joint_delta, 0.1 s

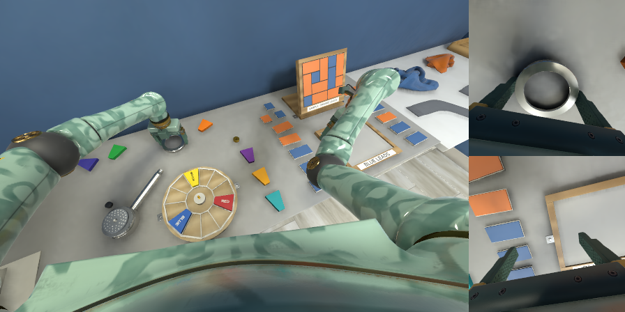R joints 45 1 40 86 87 156 51, 472 -451 921, 1 0 -100, 29 -96 1, 110. L joints 72 23 -86 54 101 -86 54, 576 208 834, 1 -1 -100, -7 -100 1, 102. Torso joints 371. Base. Camera 123 -9 1393, 52 -7 -85, -12 -99 0

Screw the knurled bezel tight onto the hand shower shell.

R524486509466539434510460 L519520499543517472542494 B500500500
